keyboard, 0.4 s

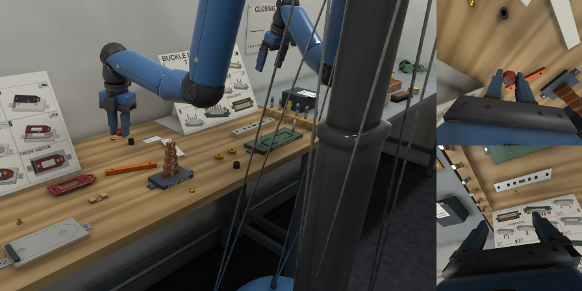R 199 302 1371, -16 97 19, -75 0 -67, 94. L -277 442 1035, -1 100 1, 95 1 -31, 29. Base. Camera 1380, 2 42 91, 100 -4 0

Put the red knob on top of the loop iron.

L> d77 r42 s50 i1 q21 x5
